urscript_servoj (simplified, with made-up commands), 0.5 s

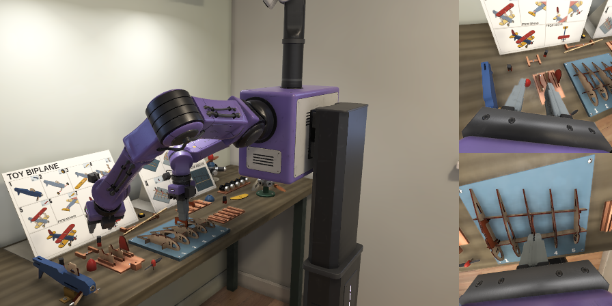R joints 71 5 82 83 46 94 52, 411 76 79, -5 0 -100, -1 -100 0, 2. L joints 38 107 104 121 116 11 -43, 430 418 157, 64 -30 -71, -43 -91 0, 40. Torso joints 828. Base. Camera -497 1136 628, 55 -81 -22, -83 -56 1
right: servoj([1.2334, 0.0864, 1.4330, 1.4452, 0.8080, 1.6485, 0.9149])
right: rq_move(250)
left: servoj([0.6714, 1.8726, 1.8138, 2.1062, 2.0209, 0.1865, -0.7495])
left: rq_move(145)
set_torso([0.828])
set_base([0.000, 0.000, 0.0000])

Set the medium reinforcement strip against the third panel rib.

right: servoj([1.2212, 0.0671, 1.4467, 1.3761, 0.8698, 1.6671, 0.8433])
right: rq_move(255)
